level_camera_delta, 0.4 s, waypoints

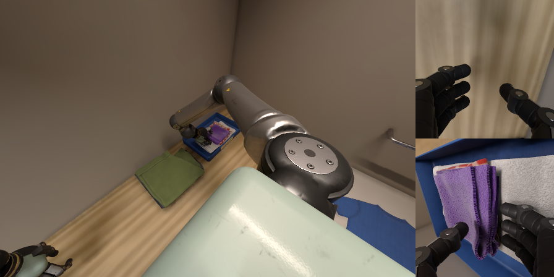R 8 668 613, 46 73 51, -49 68 -54, 40, tips 0 -30 145, 23 28 146, 0 28 146, -23 28 146. L -483 592 2, -10 99 9, -73 -14 67, 36, tips 0 28 145, 23 -26 147, 0 -26 146, -23 -26 147. Base. Head -48 48. Camera 1495, 0 75 67, 100 0 0

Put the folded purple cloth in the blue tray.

R500466494490499509499t500500500i500500500m500500500r500499500 L500500500500500500499t500500500i500500500m500499500r500500500 B500500500 E501500
